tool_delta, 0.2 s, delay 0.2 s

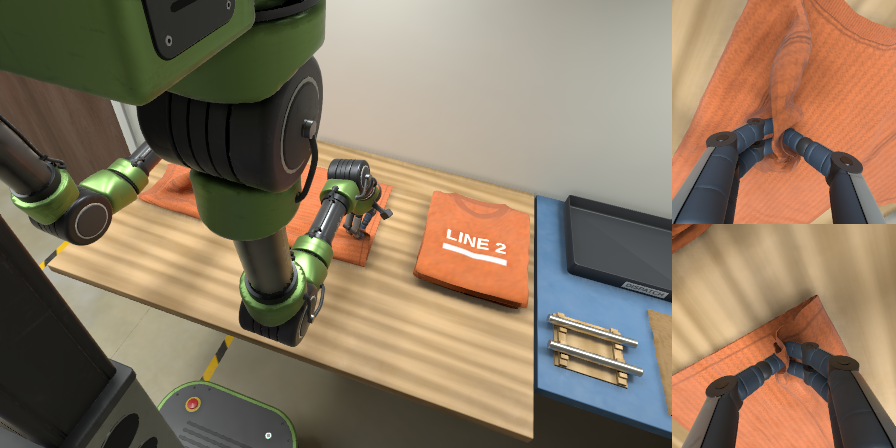R 107 781 730, 0 100 0, -66 0 -75, 0, tips 0 -7 143, 12 8 145, -12 9 145. L -332 761 923, 1 100 0, -19 0 98, 0, tips 0 6 142, 12 -10 145, -12 -9 145. Base. Camera 843, 4 72 69, 100 -6 0

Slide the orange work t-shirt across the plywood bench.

R502504498499500499500t500516491i500487494m500487494 L503495495500501500500t500485492i500514494m500513494 B500500500
